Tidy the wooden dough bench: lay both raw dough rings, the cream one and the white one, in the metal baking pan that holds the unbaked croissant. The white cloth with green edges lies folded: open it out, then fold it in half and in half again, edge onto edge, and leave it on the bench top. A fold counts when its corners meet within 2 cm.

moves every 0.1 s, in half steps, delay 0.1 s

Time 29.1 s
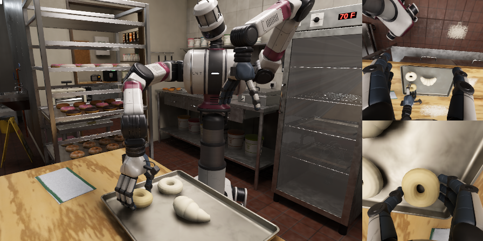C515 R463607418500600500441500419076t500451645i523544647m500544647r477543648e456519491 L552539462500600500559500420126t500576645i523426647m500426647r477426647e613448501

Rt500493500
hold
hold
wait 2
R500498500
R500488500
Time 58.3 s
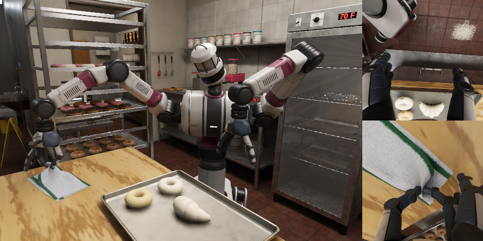C515 R368602467496600500400496497000t500490643i523578645m500506643r477578645e427512513 L552589462500600500559500420126t500576645i523426647m500426647r477426647e620498486

R505490506498484504500
R506488510498476507500e515476517
R509484513497470508500e521472511
R510482515497468508500e526470512
R510482515498466510500e535470501
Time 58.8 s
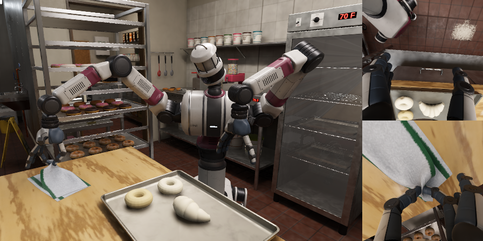C515 R370598469491599496404490475000t500490643i523578645m500506643r477578645e431506517 L552589462500600500559500420126t500576645i523426647m500426647r477426647e620498486

R510482515498466510500e546472489
R510482515498466510500e549474483
R512484516498466510500e549478483
R513486518497466508500e548480485
R513490521494466508500e546482486
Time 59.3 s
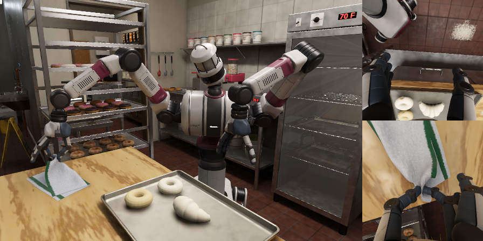C515 R373594474484598489418481447000t500490643i523578645m500506643r477578645e444499514 L552589462500600500559500420126t500576645i523426647m500426647r477426647e620498486

R514492522492464509500e543484489
R517498525492466509500e539486490
R518500527491466508500e533490492
R517500528489466509500e529492493
R517502528489466509500e524494495
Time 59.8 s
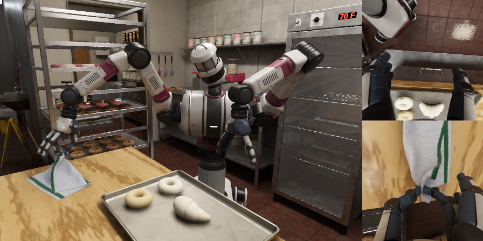C515 R377593479482596477437470428000t500490643i523578645m500506643r477578645e452496512 L552589462500600500559500420126t500576645i523426647m500426647r477426647e620497486

R517500525489466509500e516496497
R518504527490466506500e507498499
R517510528490466506500e498500501
R518516530488466505500e490502504
R518520530488466505500e480504507
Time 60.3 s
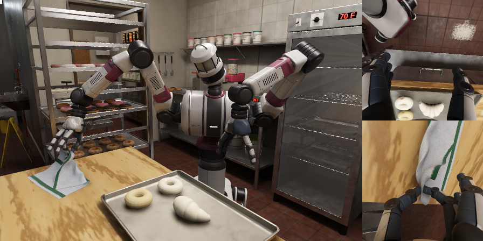C515 R381594486484591462464459416000t500490643i523578645m500506643r477578645e455495512 L552589462500600500559500420126t500576645i523426647m500426647r477426647e620498486

R517522528487466503500e471506509
R517526528487466503500e465508512
R515530527487466503500e459510514
R515532524489470502500e458514513
R512530519490474501500e460520503
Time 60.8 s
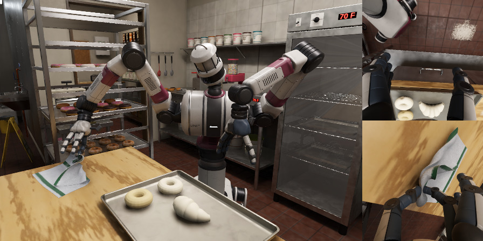C515 R386601493495585448491448415000t500490643i523578645m500506643r477578645e448496515 L552589462500600500559500420126t500576645i523426647m500426647r477426647e620498486

R509528516493480501500e465526491
R506522510494486500500e477520486
R502514506497492500500e484518488
R500508503e493508492
R500504500e497504497
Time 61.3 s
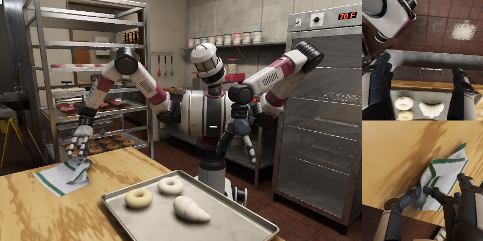C515 R388606496502582443503443418000t500490643i523578645m500506643r477578645e440502513 L552589462500600500559500420126t500576645i523426647m500426647r477426647e620498486

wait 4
Rt500515492i500502499m500477487r500502499
Rt500503498i500512494m500493496r500512494
Rt500488501i500514492m500513502r500519488
Rt500483502i500521486m500520503r500518488
Rt500481502m500523503r500513491
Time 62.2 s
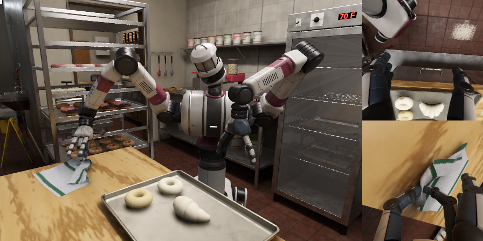C515 R388607496502582443503443418001t500488643i523587641m500507643r477588640e440502513 L552589462500600500559500420126t500576645i523426647m500426647r477426647e620498486

Rt500489502i500511492m500513502r500508494
Rm500505501r500505496
Rt500495501
R500498503t500497501m500498500
R501492507t500496501e505504490
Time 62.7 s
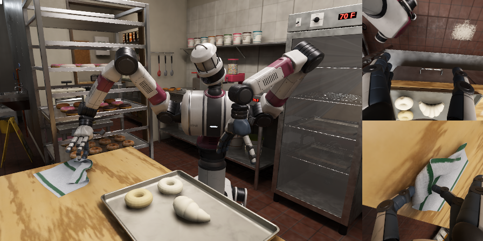C515 R388606496502582443503443418034t500476644i523601630m500527647r477601631e440502513 L552589462500600500559500420126t500576645i523426647m500426647r477426647e620498486

R501480513e514504480
R500466516500502500500t500499500e522504473
R505460509503510497500t500502500m500498500e540508454
R511460491509524492500t500508498i500499500m500489497r500499500e563520426
R519466464518540487500t500502499i500501499m500497499r500502498e590540400
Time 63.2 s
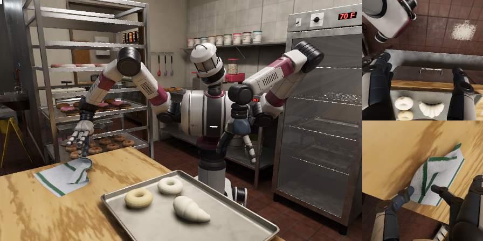C515 R388600499501583444500444417035t500473645i523601630m500525647r477601631e445502507 L552589462500600500559500420126t500576645i523426647m500426647r477426647e620497486

R525474438524556482500t500509498i500499500m500488497r500500499e612550397
R529480421528568481500t500500501i500504497m500503502r500504496e622558409
R530482413530574479500t500503500i500503497m500496500r500503497e616550435
R530484410530576476500t500497501m500506502e592552451
R530484410530576476500t500498501i500504496e571560456
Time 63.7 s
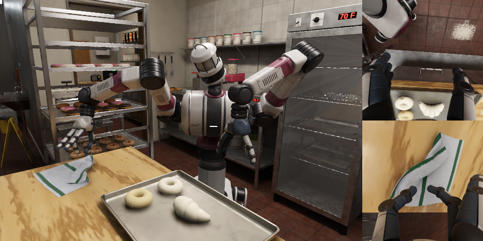C515 R395593483491594466450466420022t500478644i523599633m500518646r477598633e473515483 L552589462500600500559500420126t500576645i523426647m500426647r477426647e620497486

R528484414530574479500i500504496e542560463
R526486421525568480500i500504496e516550473
R520490438521556484500e496540480
R513492457514538488500
R507496478508522493500
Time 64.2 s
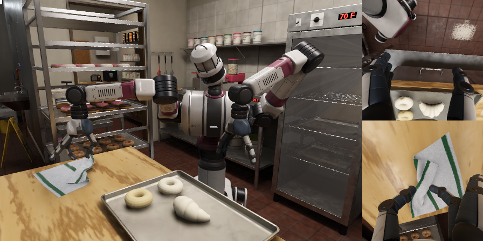C515 R402589463497600496408496462027t500477645i523598633m500522647r477598633e483529474 L552589462500600500559500420126t500576645i523426647m500426647r477426647e620498486

Ri500504496
R500502497
hold
hold
Ri500506494
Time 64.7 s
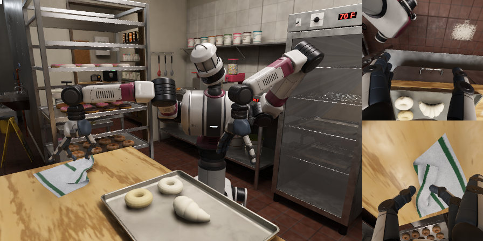C515 R403589460499600500404499471028t500476645i523598633m500522647r477598633e482531474 L552589462500600500559500420126t500576645i523426647m500426647r477426647e620497486

Re495462518
Ri500504496e488428537
Ri500504496e480414550
R498498501500502500500e470422553
R500500500i500504496e464426559
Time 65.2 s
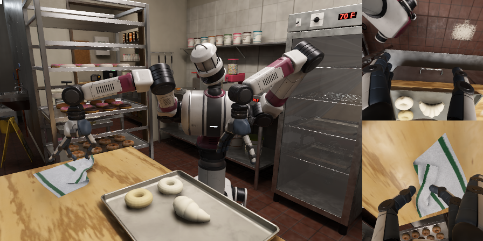C515 R403589460500600500404500471028t500476645i523598633m500522647r477598633e479519480 L552589462500600500559500420126t500576645i523426647m500426647r477426647e620497486

R500500500500500500500e461432561
R500498500e455442561
Re449448563
Ri500504496e446458563
Re442464564
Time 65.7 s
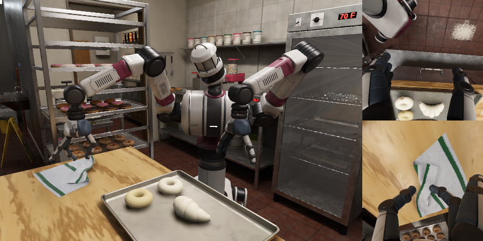C515 R403589460500600500404500471028t500476645i523598633m500522647r477598633e465500499 L552589462500600500559500420126t500576645i523426647m500426647r477426647e620497486

Re448476553
R500496500
Ri500506494
hold
Ri500504496
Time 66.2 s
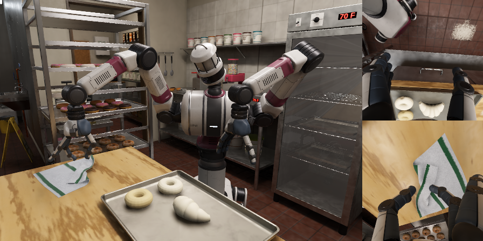C515 R403589459500600500404500471028t500476645i523598633m500522647r477598633e458497506 L552589462500600500559500420126t500576645i523426647m500426647r477426647e620497486

Ri500504496
R501502502
R506506498502498499500i500504496e491500505
R510512494505496493500e475504508
R516518491509494489500e458510510
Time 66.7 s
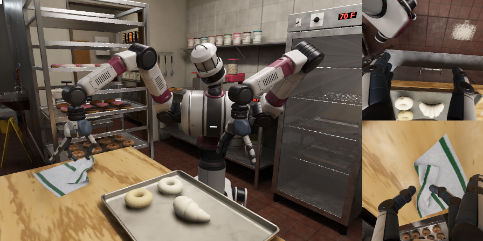C515 R404590459501600501405501470028t500476645i523598633m500522647r477598633e458497506 L552589462500600500559500420126t500576645i523426647m500426647r477426647e620498486

R521522487514490488500e441518512
R521520482514488488500i500504496e426524519
R514510477511490491500e416530526
R500498473506494495500e412538530
R483486472501498502500e411544535
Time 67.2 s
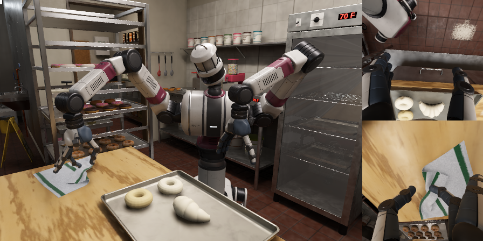C515 R408593454509599512408513463028t500476645i523598633m500522647r477598633e437504512 L552589462500600500559500420126t500576645i523426647m500426647r477426647e620498486

R466474471495504507500i500506494e414548538
R452464476489512509500e422548542
R441462485488518511500i500504496e432548538
R440464492489520509500i500504496e447544536
R446470496491518508500e458538528
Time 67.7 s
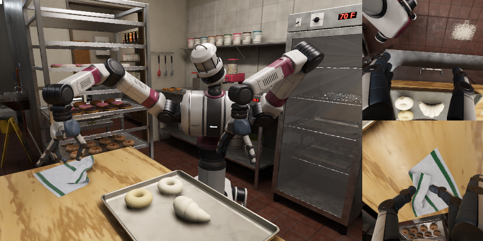C515 R397585449503600505404505471028t500476645i523599633m500522647r477598633e420514520 L552589462500600500559500420126t500576645i523426647m500426647r477426647e621498486

R460480500492514507500i500504496e474524522
R477488501495508504500e486512512
hold
hold
Ri500504496
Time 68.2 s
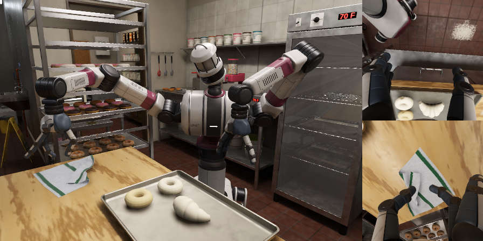C515 R390581449500600500402500480028t500476645i523598633m500522647r477598633e414520524 L552589462500600500559500420126t500576645i523426647m500426647r477426647e620497486

hold
Rt500501500m500499500r500505496
R504502505500502503500r500504496
R511508509498504507500i500506494
R520514520501506513500r500504496e466532537
R525518531500510521500i500504496r500504496e446564553
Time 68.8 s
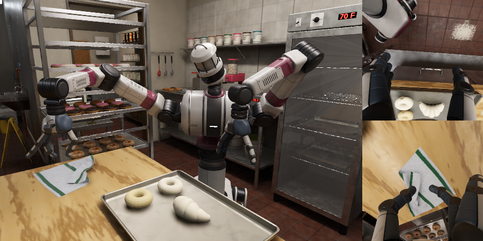C515 R391582450496600500402496481026t500477645i523598633m500521647r477598633e411522529 L552589462500600500559500420126t500576645i523426647m500426647r477426647e620497486

R527522537498514528500i500504496r500504496e451564551
R534522539496516532500e466550540
R540522542498516534500i500504496e475540530
R538526544499516533500e483532517
R535530543499516533500r500504496e487532506
